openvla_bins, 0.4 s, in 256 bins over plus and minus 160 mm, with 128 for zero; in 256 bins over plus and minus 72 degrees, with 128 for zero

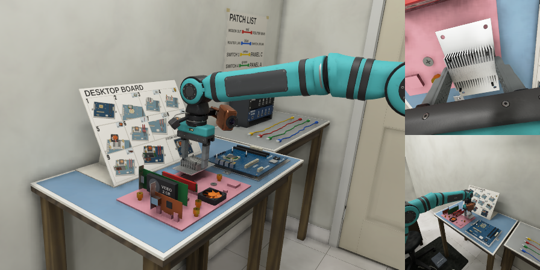R -26 82 1051, -5 96 28, -80 -21 56, 65. Base. Camera 1225, 6 -96 -28

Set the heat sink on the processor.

182 107 188 128 128 128 129 128 128 128
